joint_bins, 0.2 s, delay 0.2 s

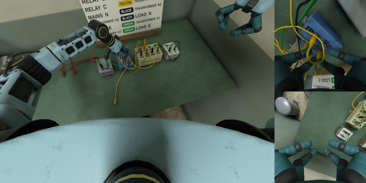R joints 88 63 -63 98 93 -115 -12, 457 -333 325, 0 0 -100, 68 73 0, 33, tips 19 -24 109, 19 24 109, -19 17 131, -19 -17 131. L joints 63 32 -73 78 75 -64 -79, 575 90 75, 21 -36 -91, 53 82 -21, 32, tips 19 24 109, 19 -24 109, -19 -16 131, -19 0 124. Torso joints 767. Base. Head 0 68. Camera 105 -1 593, 38 0 -92, 0 -100 0

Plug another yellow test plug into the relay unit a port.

128 129 128 129 128 128 128 74 128 128 128 128 128 128 128 128 128 128 128 128 129 129 129 131 128 126 130 73 128 128 128 128 128 128 128 128 128 128 128 128 128 128 128 128 128 128
